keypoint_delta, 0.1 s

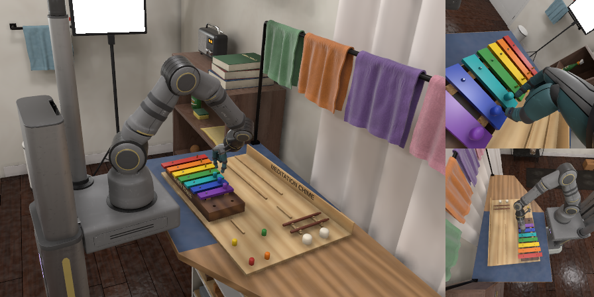R 19 714 1300, 0 100 0, -57 0 82, 14, tips 13 21 104, 13 58 106, 6 36 62. Base. Camera 838, 2 44 90, 100 -4 0

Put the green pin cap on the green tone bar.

R534493449496501494500500507t500500500i500500500m500501500 B500500500
